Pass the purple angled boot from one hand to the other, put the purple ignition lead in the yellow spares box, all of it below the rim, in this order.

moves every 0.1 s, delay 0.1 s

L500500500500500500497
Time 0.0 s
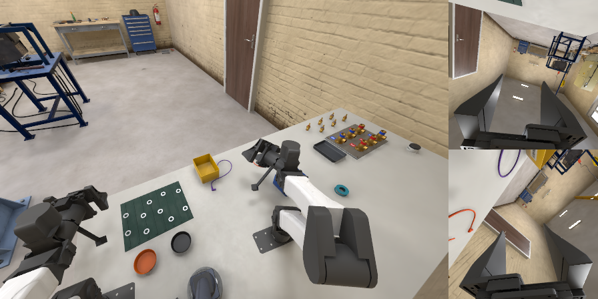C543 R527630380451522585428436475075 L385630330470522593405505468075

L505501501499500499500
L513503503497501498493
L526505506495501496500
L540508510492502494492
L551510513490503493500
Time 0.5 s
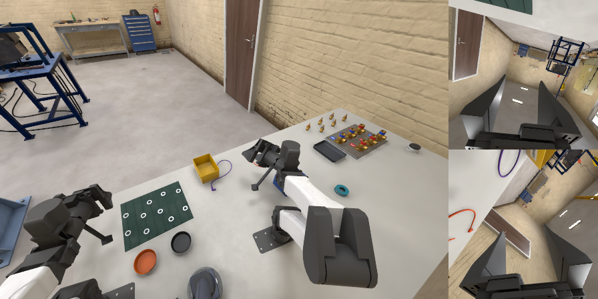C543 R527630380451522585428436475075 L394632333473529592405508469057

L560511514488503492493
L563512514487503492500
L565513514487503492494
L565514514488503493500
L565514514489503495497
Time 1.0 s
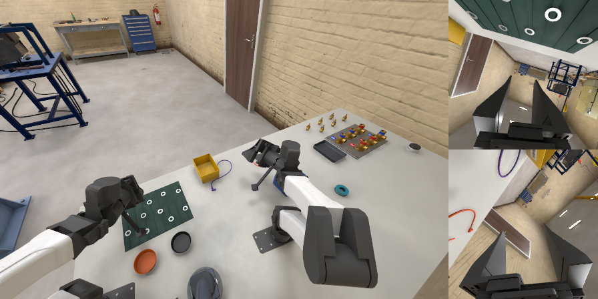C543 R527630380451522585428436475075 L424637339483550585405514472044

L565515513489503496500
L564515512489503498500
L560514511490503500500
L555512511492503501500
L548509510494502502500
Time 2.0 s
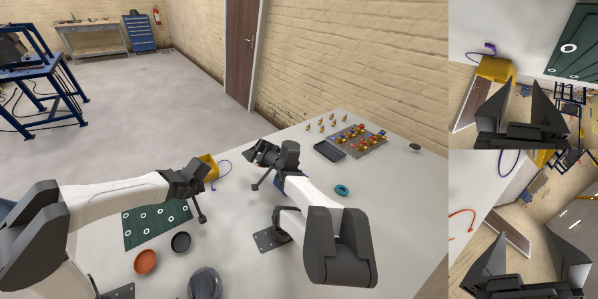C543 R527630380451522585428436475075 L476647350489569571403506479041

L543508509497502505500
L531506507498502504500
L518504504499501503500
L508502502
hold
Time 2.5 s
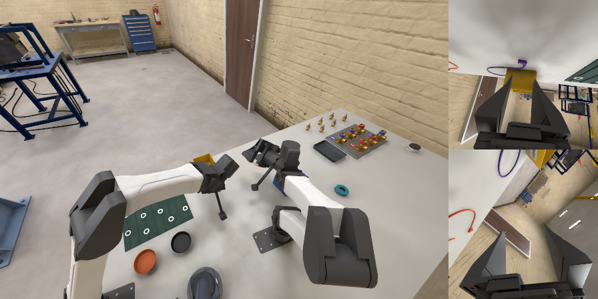C543 R527630380451522585428436475075 L489649353487571569402500481041

hold
L500501501
L501506503
L501512506501499501500
L501518509502498501500
L501521510502498501497
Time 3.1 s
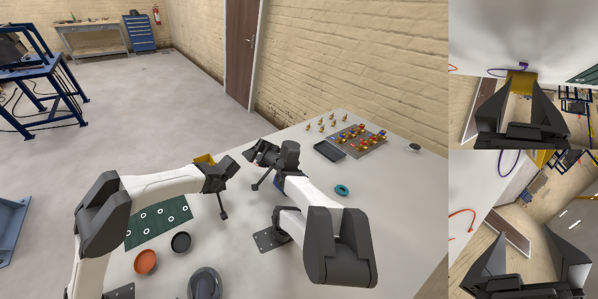C543 R527630380451522585428436475075 L490651354486571569402499481041

L501520507
L501515504
L500509502
L500504501500499500487
hold
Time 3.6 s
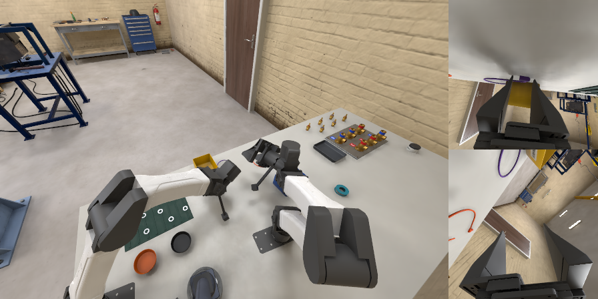C543 R527630380451522585428436475075 L490659357485569570402500479027

L499501500499500501486
L498501500500500501500
hold
L498502499500500501495
hold
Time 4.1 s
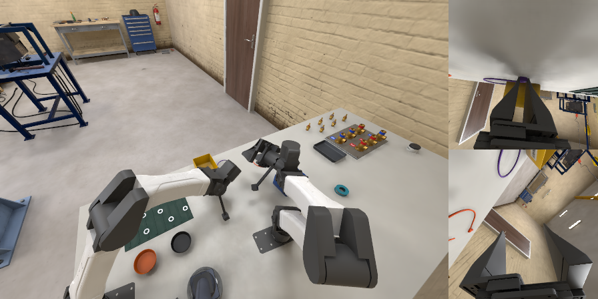C543 R527630380451522585428436475075 L490659357484569571402500479013

hold
R498496497501498499500 L498496499
R495492493502495499496 L498489499
R490485487504491498500 L498480499
R486480482505487497496 L498472499500502500500
R483473477507484495500 L499465498501504500500
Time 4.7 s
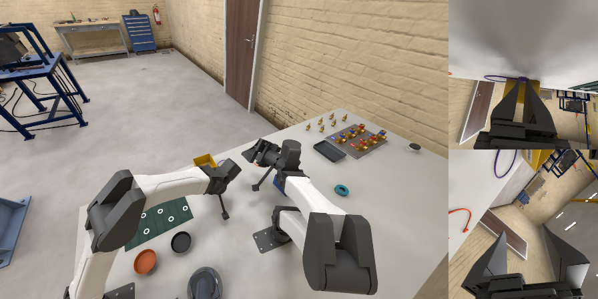C543 R525627378447520582428437469071 L490655357484569570402499479013

R479469473508481494496 L502460495501507500500
R477465469509479494500 L502451493501509500500
R477463468509478494496 L503443491501512500500
R478463468509478494500 L504440488501514500500
R478464468509478494495 L504439485501517500500
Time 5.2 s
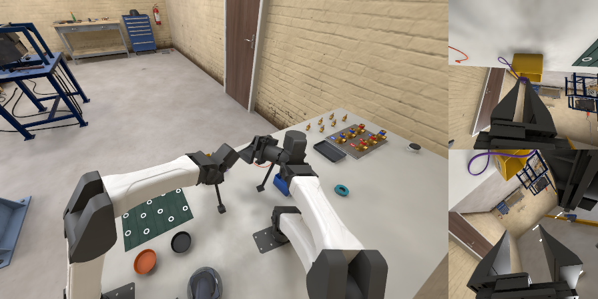C543 R515610364423516562439451438059 L491632354494568573400500493013

R479464467509478494500 L502435482502520499500
R479462465510478494496 L501432479502523499500
R478463465510478494500 L498434477503525499500
R478465467509479494496 L495438474503526499500
R479465468509479494500 L492442469504528498500
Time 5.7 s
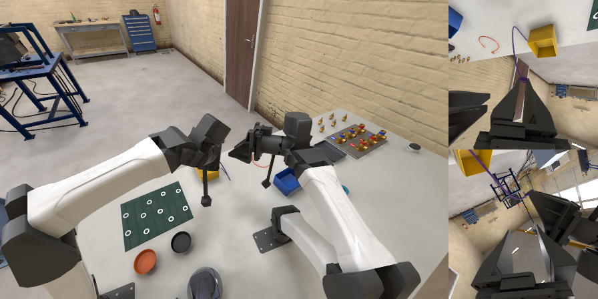C543 R504593348408518534462468413046 L491601345522565573404501528013

R479464468509478494496 L489445465504529497500
R480464468509478494500 L484449462504530497500
R480465468509479493496 L480453461504530497500
R480466469509479493500 L478456461505530496500
R480466468509479493496 L477460461505529496500
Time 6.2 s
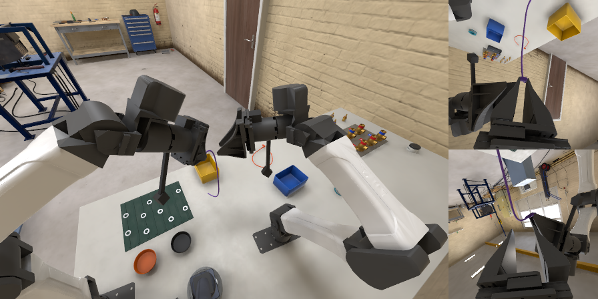C543 R494576333403525503493484402038 L485577329557558558428502569013

R481467469509479494500 L479469465504525496500
R481468470509480494497 L481476469503522497500
R483472474508482495500 L485481474502518498500
R486477477507485495500 L487484478502515498500
R490483483505489496500 L490487484502511498500
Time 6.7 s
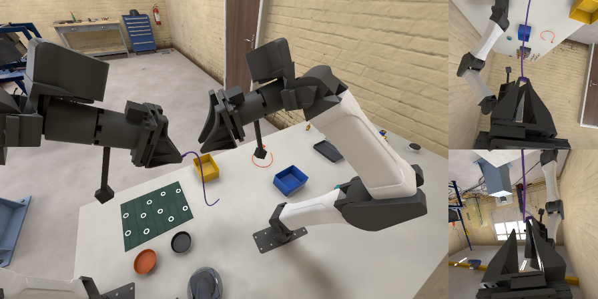C543 R486562320409534478522496403031 L476564315577553537456501590013

R494489489503493498500 L493491489502508498500
R497494495 L496495494
hold
L499499499500501500500
hold
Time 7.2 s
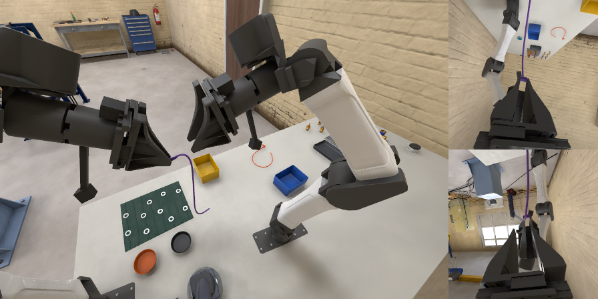C543 R483556315413538470533500406031 L473561311582550529466500594013

hold
hold
hold
R500501500500500499500
hold
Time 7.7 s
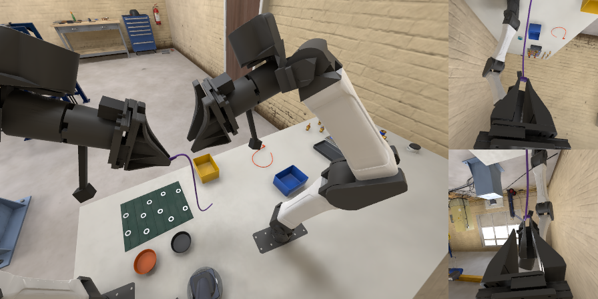C543 R483556315413538470533500406031 L473561310582550529467500594013

R497502498
R492505495
R487508492500500500497
R483510490500500501500
R483510491
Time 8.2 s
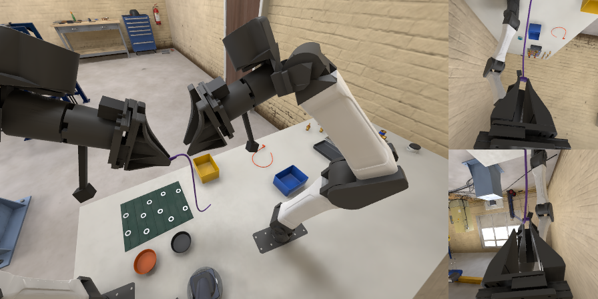C543 R480559313413538469533499406028 L473561310582550529467500594013

R485509493
R489506495
hold
R498501500500500499489
hold
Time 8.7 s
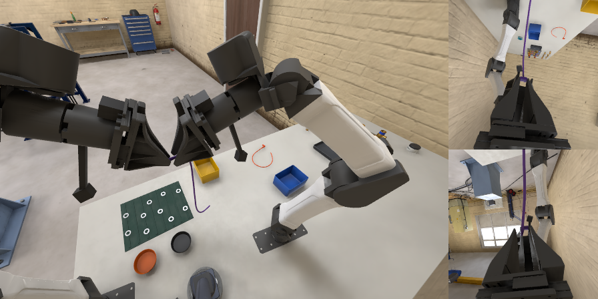C543 R475561311413538469533500406028 L473561310582550529467500594013

R500500500500500500483
hold
L500500501500499500507
hold
L500499501500499500500
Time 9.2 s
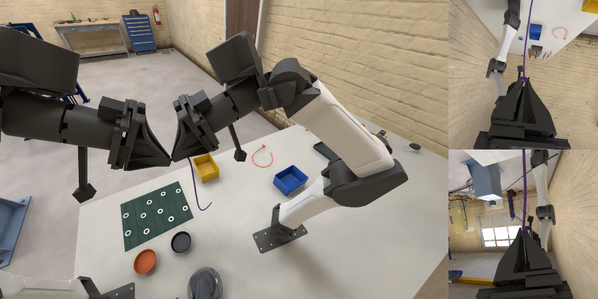C543 R474561311413538470533499405006 L473561310582550528468500595012

hold
hold
hold
hold
L500500500500500500500
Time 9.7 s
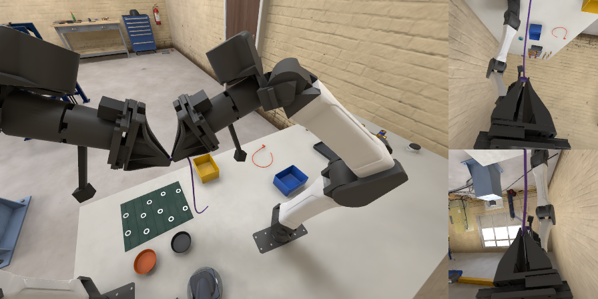C543 R474561311413538470533499405006 L473561310582550528468500595012

hold
hold
hold
L500500502499498500518
L500499503
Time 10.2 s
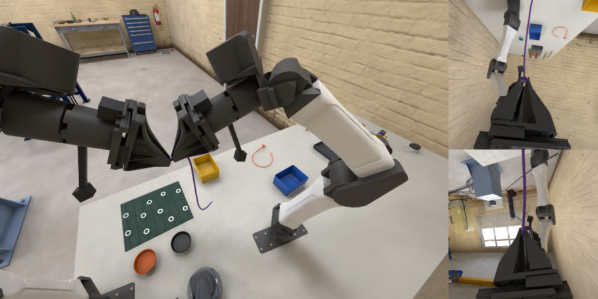C543 R474561311413538470533499405006 L473561310582550528469499595012

hold
L498499506
L491499504
L482502502501496500505
L472516505500494501500
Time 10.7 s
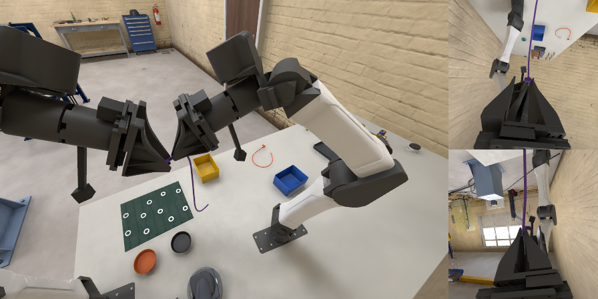C543 R474561312412537471532501405005 L473560308584549524472501596035

R505503496499499498500 L464536512499491503508
R503502503500502498500 L467551516498493503500
R503502510499506498500 L471557523499494503508
R503501519499510498500 L474559527499494502500
R503501526499513498500 L476559528499495502508
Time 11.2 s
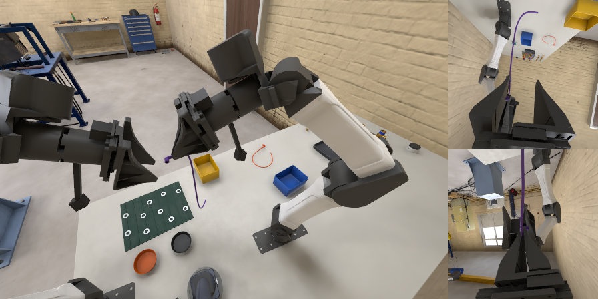C543 R474561314411537474528500404003 L459579316579552533462500592051

R501499532500516499500 L477560528499495501500
R500498536500519499500 L477561528499495501507
R500499543499523498500 L477561528499495501500
R500500549499525498500 L477560528499495502507
R501500552499527498500 L479556525499496502500
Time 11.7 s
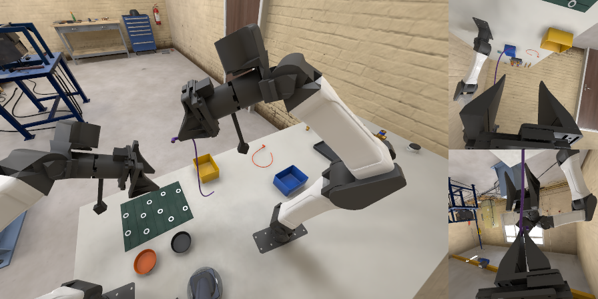C543 R475560328408539498502499400003 L450604329575553538455500589066

R501500554499528499500 L481550522500496501500
R502499556499529499500 L486538517500497501500
R502499557500529498500 L491526512
R503498557500529498500 L496514507500499500500
R503498556500528499500
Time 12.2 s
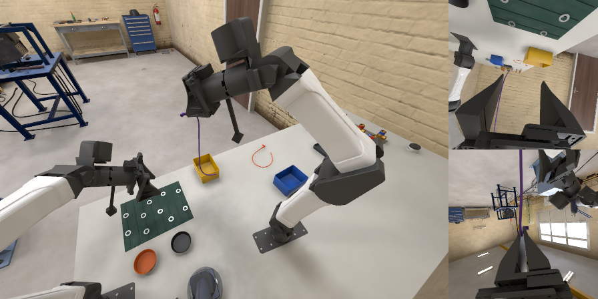C543 R476560357420543542453499412003 L442626339571556542449500586073

R504499555499528499500 L500502501
R504500553499527498500
R504500546499524498500
R504500538499520499500
R503500530499516499500
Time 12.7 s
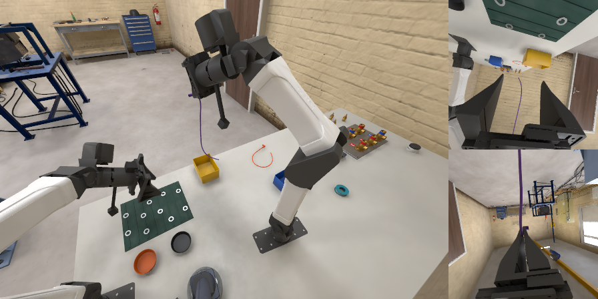C543 R478560381445544571421500439003 L441627339571555543449500586073

R502500525499513499500
R501500519500510499500
R501501513500508499500
R500501508
hold
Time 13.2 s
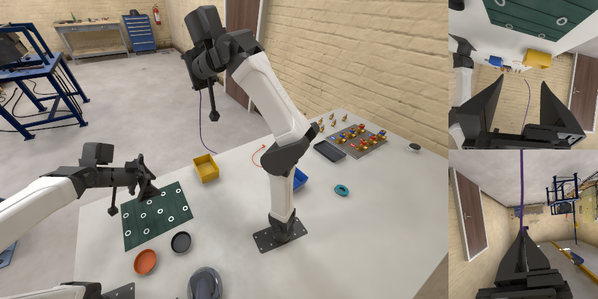C543 R478559390459545579411500454003 L441627339571555543449500586073

hold
R501500500
hold
hold
R501502500
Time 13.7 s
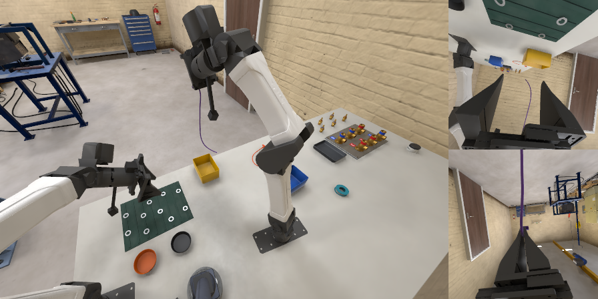C543 R478559391459545580411500454003 L441627339571555543449500586073

R500510501498501499500
R500519501497502499500
R499532501495503498500
R500543500494504497500
R502551498494504497500
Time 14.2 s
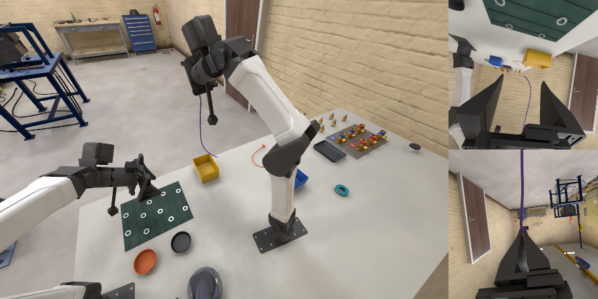C543 R477568391462550578410500456003 L441627339571555543449500586073

R506551495494505497500
R509544492495505498500
R511538490496505498500
R514539492496506498500
R516543495496508498500
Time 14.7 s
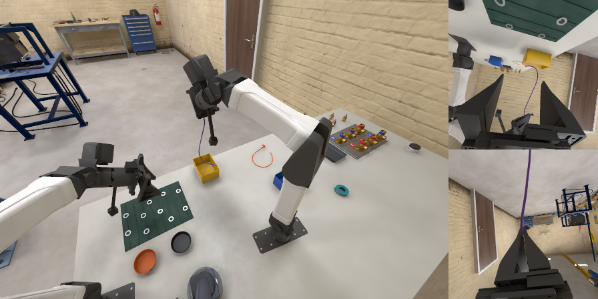C543 R481589388470558576407500463003 L441627339571555543449500586073

R515541498495508499500
R513538501496507499500
R512538503496506499500
R511541504496505498500
R510541504496504499500
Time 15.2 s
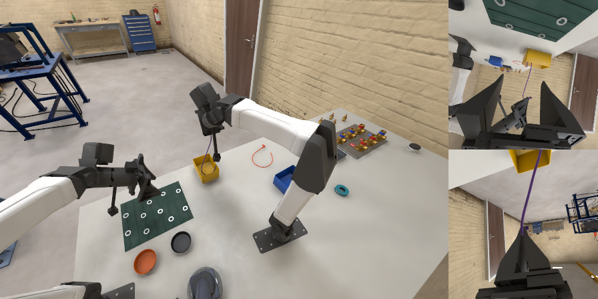C543 R487609387480564574404500474003 L441627339571555543449500586073

R507540504496502499500
R504539504496499499500
R500537504495496499500
R492536503493494498500
R485535500490493497500
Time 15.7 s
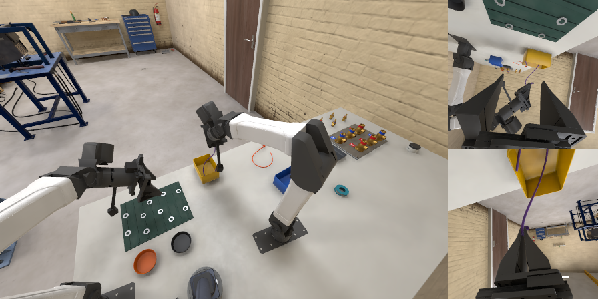C543 R489627389481570569404500473003 L441627339571555543449500586073

R483530499490494496500
R484521498491495497500
R490511499
hold
R499502499499499499500
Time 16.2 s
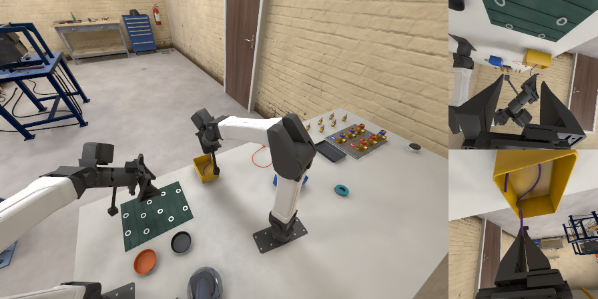C543 R482637389479578559406500466003 L441627339571555543449500586073

hold
R500502498
R497506492498499499500
R494513486496498498500
R492521483495498498500
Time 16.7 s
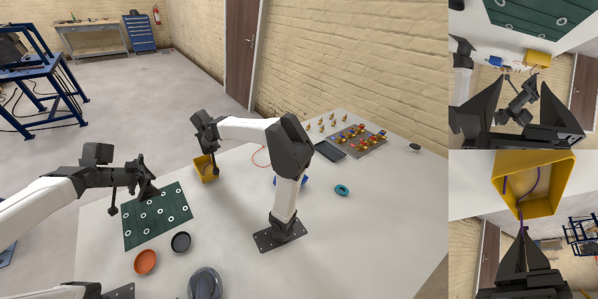C543 R481639388479579557406500465003 L441627339571555543449500586073

R493527484495499498500
R496530488497499499500
R497529492
R498527495499500500500
R498523497499500500500
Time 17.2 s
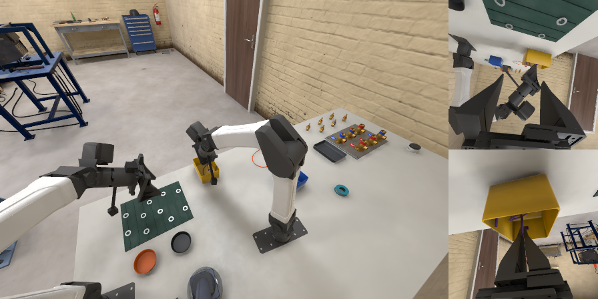C543 R479650382479582553407501463003 L441627339571555543449500586073

R499514499
hold
R499502499
hold
R499501500500500500517
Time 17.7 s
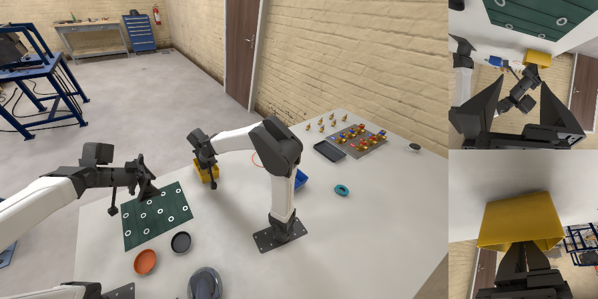C543 R479656381480583552407500463003 L441627339571555543449500586073

R499500500
hold
hold
R499498500
R499491500
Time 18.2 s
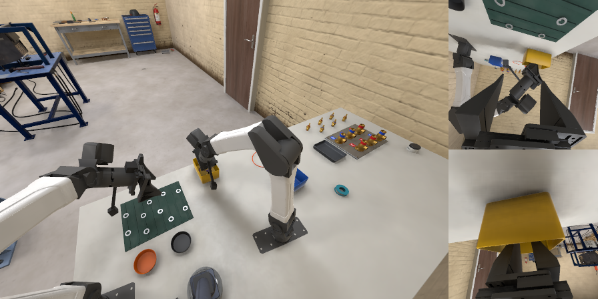C543 R479656381480583552407501463020 L441627339571555543449500586073

R500482500
R500470499
R501460497500499501504
R505453491502498502500
R509450483505496502510
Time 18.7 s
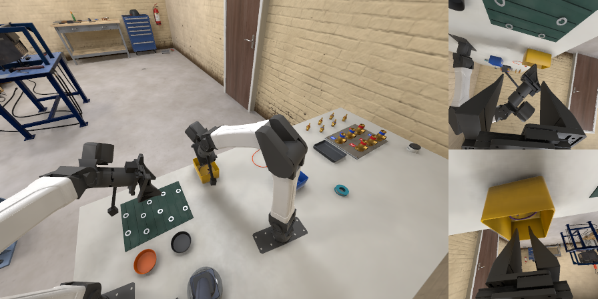C543 R479646381479583552407500463022 L441627339571555543449500586073

R516449473507494503500
R521451466509492504506
R522456464509492504500
R520462467508493504500
R515471475506494503500
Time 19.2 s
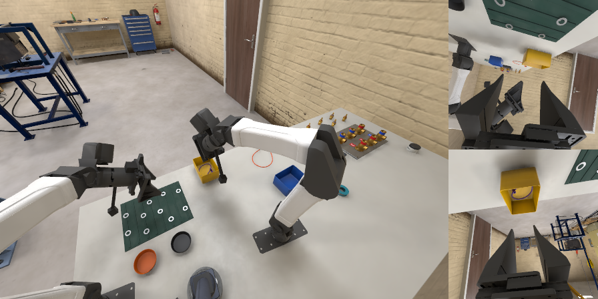C543 R486621367468574559412499453038 L441627339571555543449500586073

R511481483505496502500
R506490491
hold
hold
hold
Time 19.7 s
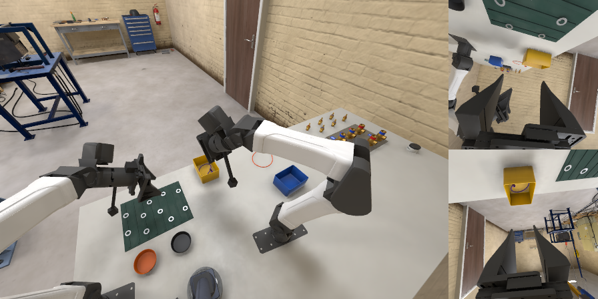C543 R490614361463569562414500448038 L441627339571555543449500586073

hold
hold
hold
hold
hold
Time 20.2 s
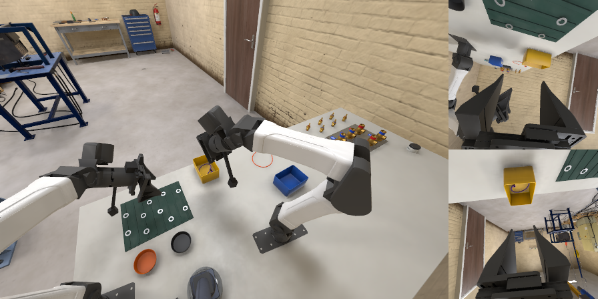C543 R490614361463569562414500448038 L441627339571555543449500586073

hold
hold
hold
